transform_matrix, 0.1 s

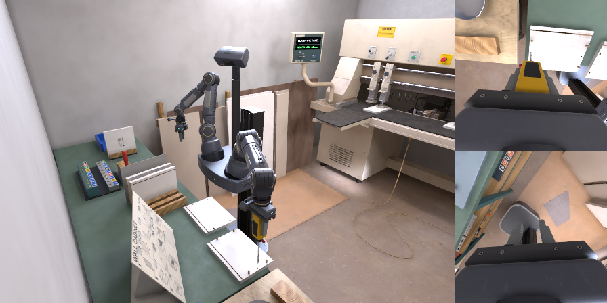R 152 -417 156, 0 0 -100, -71 -71 0, 34. L 371 710 229, 0 0 -100, 0 -100 0, 42. Base. Camera 931 1321 946, -51 -75 -43, -82 57 -1
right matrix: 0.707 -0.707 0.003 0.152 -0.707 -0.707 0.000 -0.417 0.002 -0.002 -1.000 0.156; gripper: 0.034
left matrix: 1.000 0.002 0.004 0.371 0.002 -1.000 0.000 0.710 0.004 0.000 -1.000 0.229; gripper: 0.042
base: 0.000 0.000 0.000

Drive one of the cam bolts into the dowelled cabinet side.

right matrix: 0.707 -0.707 0.002 0.152 -0.707 -0.707 0.000 -0.417 0.002 -0.002 -1.000 0.156
left matrix: 1.000 0.002 0.004 0.371 0.002 -1.000 0.000 0.710 0.004 0.000 -1.000 0.222; gripper: 0.032
